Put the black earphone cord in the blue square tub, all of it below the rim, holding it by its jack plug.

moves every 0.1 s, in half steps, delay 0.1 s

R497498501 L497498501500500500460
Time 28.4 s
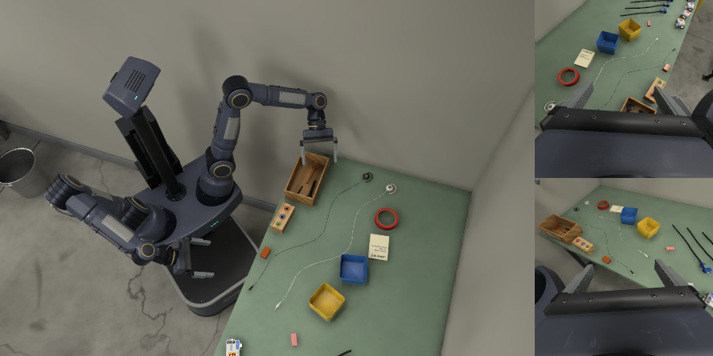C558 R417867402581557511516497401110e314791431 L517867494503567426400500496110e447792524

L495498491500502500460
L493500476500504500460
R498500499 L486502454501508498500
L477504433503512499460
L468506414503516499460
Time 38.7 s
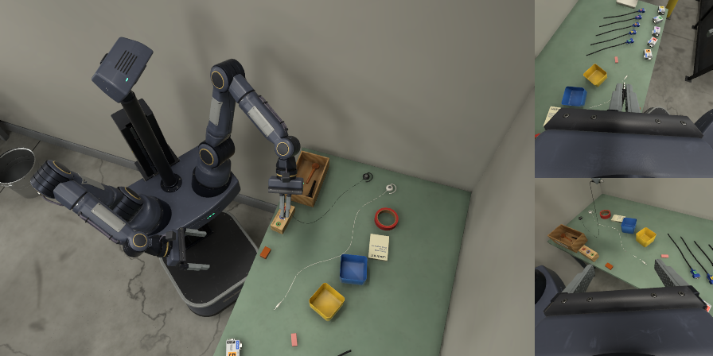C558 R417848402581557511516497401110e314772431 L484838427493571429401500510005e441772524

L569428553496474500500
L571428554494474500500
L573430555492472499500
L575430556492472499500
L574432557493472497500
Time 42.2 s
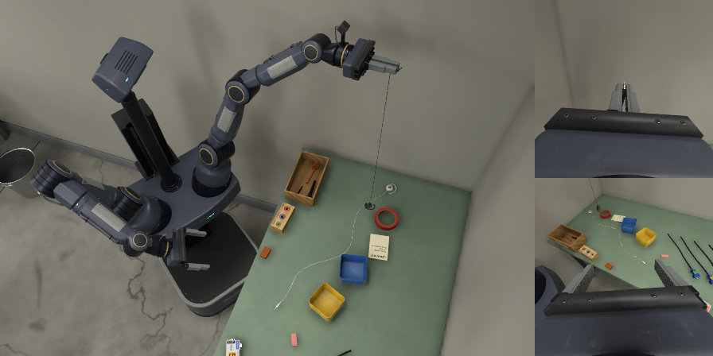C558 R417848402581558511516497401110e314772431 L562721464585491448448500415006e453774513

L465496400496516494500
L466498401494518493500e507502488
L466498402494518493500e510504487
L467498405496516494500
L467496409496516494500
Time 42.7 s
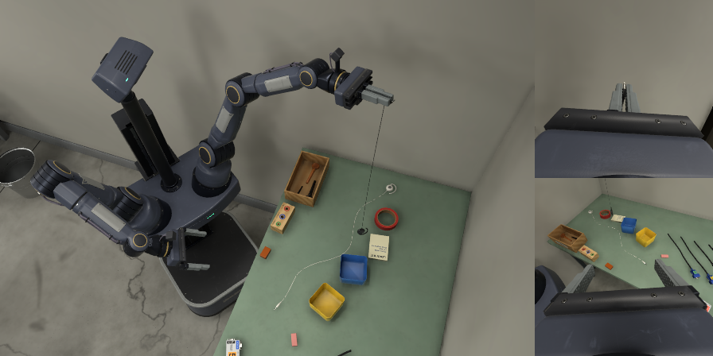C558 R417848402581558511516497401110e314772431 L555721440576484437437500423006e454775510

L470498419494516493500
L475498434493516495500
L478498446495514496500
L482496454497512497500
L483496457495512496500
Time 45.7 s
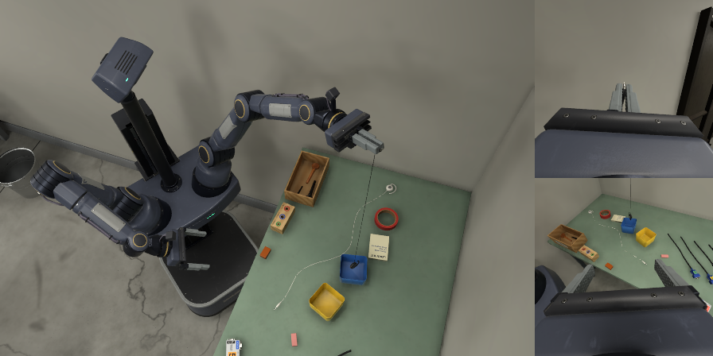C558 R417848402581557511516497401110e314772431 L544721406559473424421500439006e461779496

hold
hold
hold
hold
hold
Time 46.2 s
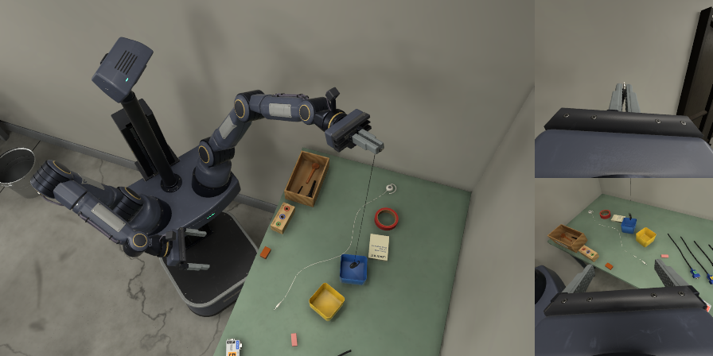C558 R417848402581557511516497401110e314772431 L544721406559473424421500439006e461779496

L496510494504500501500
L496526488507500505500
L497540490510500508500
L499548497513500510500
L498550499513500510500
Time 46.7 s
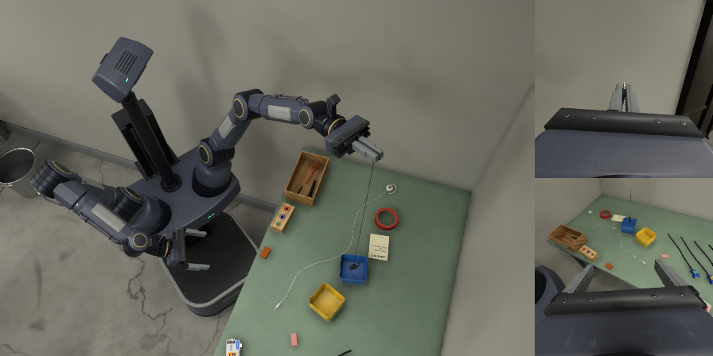C558 R417848402581557511516497401110e314772431 L544728404560480423421500439006e459778496

L498550499513500510500
L498544499512500509500
L500538500510500508500
L499534502508500507500
L499532504508500507500
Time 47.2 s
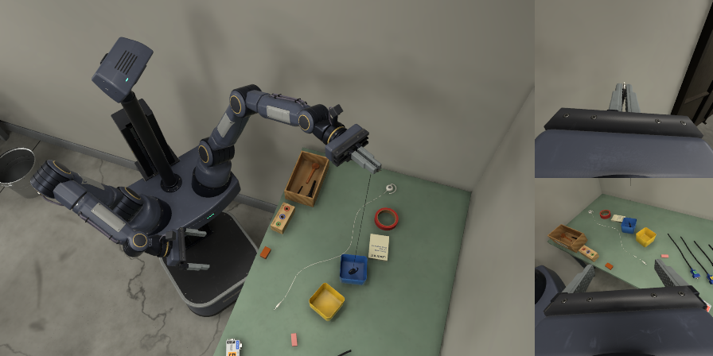C558 R417848402581557511516497401110e314772431 L545740404561493421421500439006e457776499

L500532506509502506500
L500532506509502506500
L502534507509500506500
L500532506507500505500
L499532502506500507500
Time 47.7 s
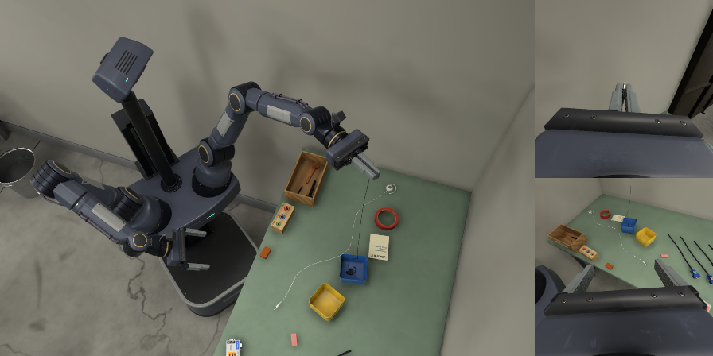C558 R417848402581557511516497401110e314772431 L545749405561503421421500439006e456776501

L498534499508500507500
L498534499509500506500
L498536499509500506500
L500536500509500506500
L498536499509500506500
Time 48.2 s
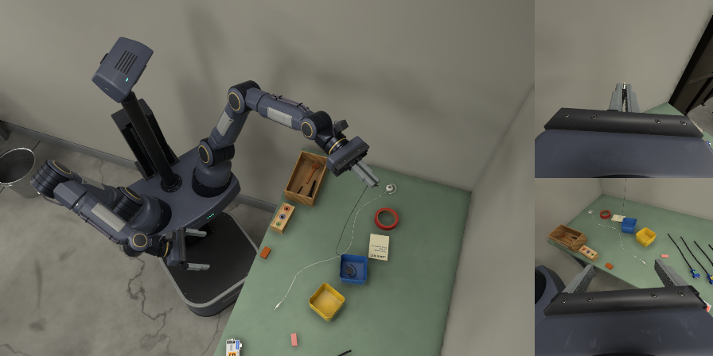C558 R417848402581557511516497401110e314772431 L546759404561512421421500439006e456776502

L497536501509500506500
L497534501508502507500
L500536500508502507500
L501540498509500506500
L500544500509500506500
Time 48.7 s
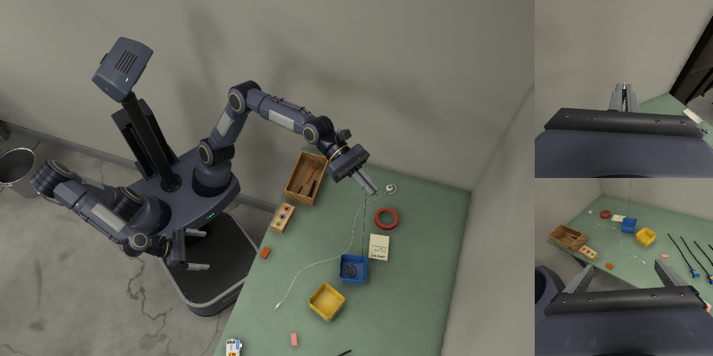C558 R417848402581557511516497401110e314772431 L546770404559522422420500440006e456776502

L498544499508500507500e507504503
L498548499510500508500
L500550500510502506500
L500552500510502506500
L500552500510500508500
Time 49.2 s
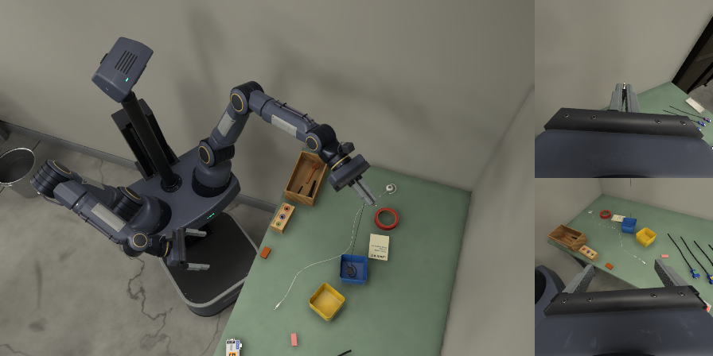C558 R417848402581557511516497401110e314772431 L546783403557532424420500440006e458776502

L498558499512500509500
L498560499512502509500
L498564499512502509500
L498566499512500509500
L500572500512500507500
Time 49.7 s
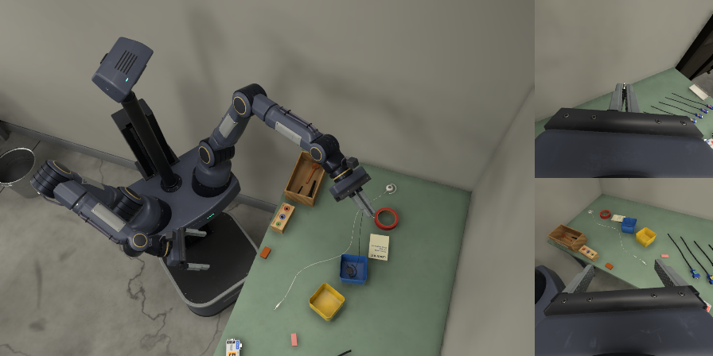C558 R417848402581557511516497401110e314772431 L547800402553544427419500441006e459778500

L500574500512502507500
L500576500512502509500
L498582499512500509500
L498584499512500509500
L498586499512502509500
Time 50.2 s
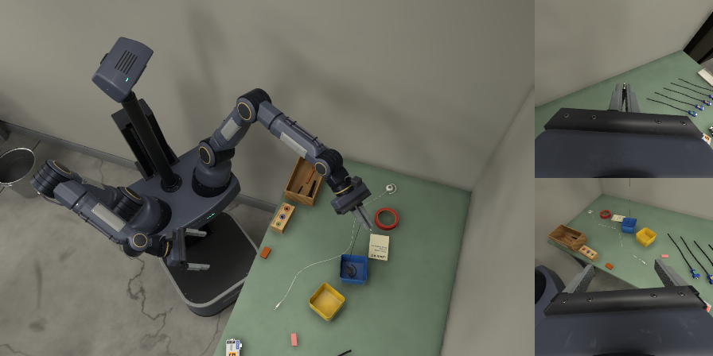C558 R417848402581557511516497401110e314772431 L547822402548556433419500441006e463780497

L500586500510502506500
L500584500510502506500
L498582499509500506500e526522484
L498584499509500506500
L497584501507502505500
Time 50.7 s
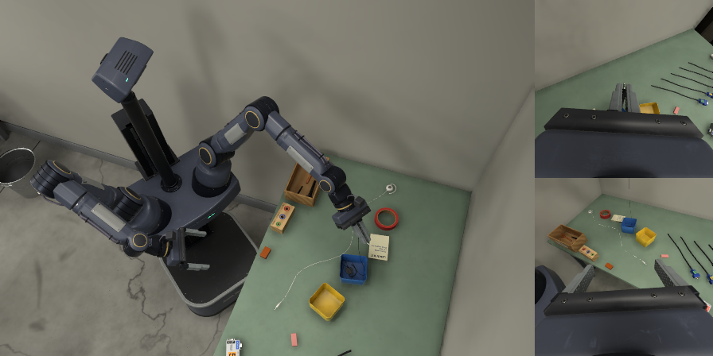C558 R417848402581557511516497401110e314772431 L547846401544565438418500442006e468784492

L497582501505502504500
L497584501
L497582501
L497584501
L499584502
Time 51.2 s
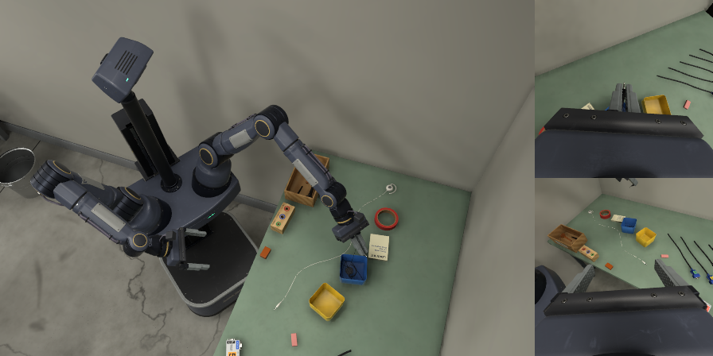C558 R417848402581557511516497401110e314772431 L547869401542568440418500443006e475791488

L497580501502502501500
L497584501503502503500
L497584501507500505500
L499584502510500506500
L497584503512500507500
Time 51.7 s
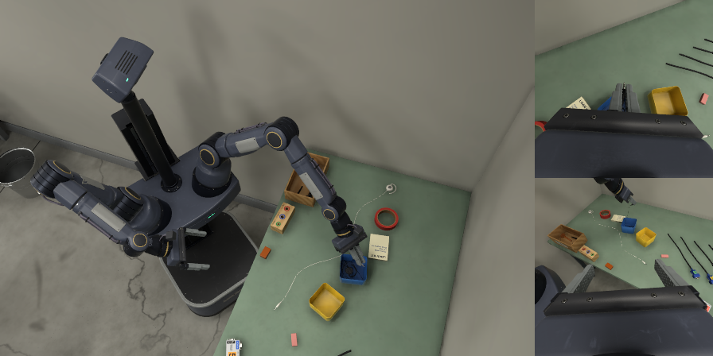C558 R417848402581558511516497401110e314772431 L547892401539572442417500444006e483802484

L496584505513500510500
L491578512512500507500
L486574518510500506500e515536484
L484568519507500505500e517536494
L490560513
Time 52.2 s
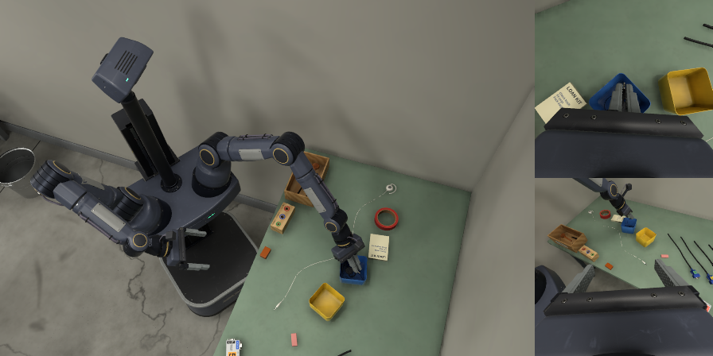C558 R417847402581557511516497401110e314772431 L546914404533580450417500444006e487813476

L494554509502500501500
L497544503
L497534501
L497526501
L500512500
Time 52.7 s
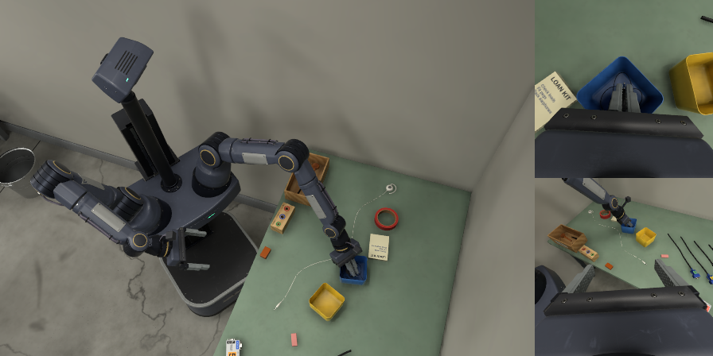C558 R417848402581557511516497401110e314772431 L545927405533581451417500444006e491822475

L497504501
hold
hold
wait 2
L500498500
hold
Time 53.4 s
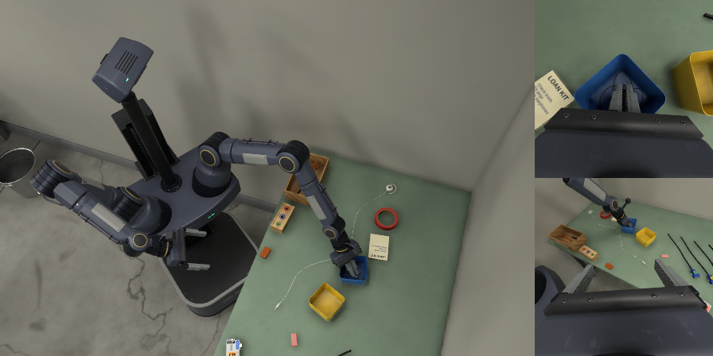C558 R417848402581557511516497401110e314772431 L545929405533581451417500444006e492823474

L498498499
hold
hold
hold
L499496502500500500520
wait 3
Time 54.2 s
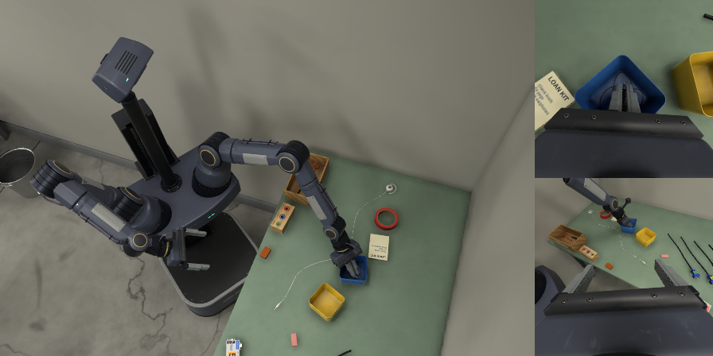C558 R417848402581557511516497401110e314772431 L545928405533581451417500444012e491823474

hold
hold
L497492501
L497482503498500499500
L493464506495500496500
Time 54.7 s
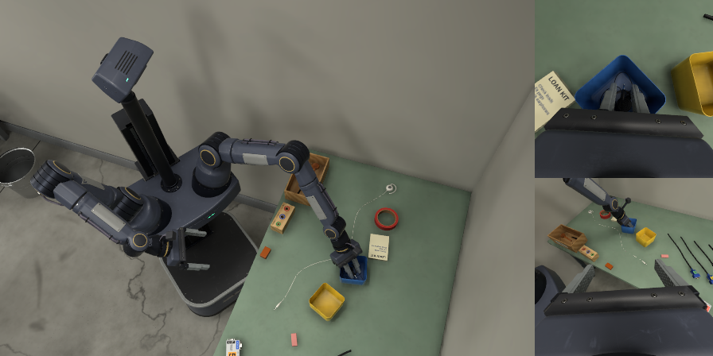C558 R417848402581558511516497401110e314772431 L545928405533581451417500444026e491823474

L491446512493500495500
L486428520491500494540
L481418527491500494540
L479412532491500494540
L475418535491500494540
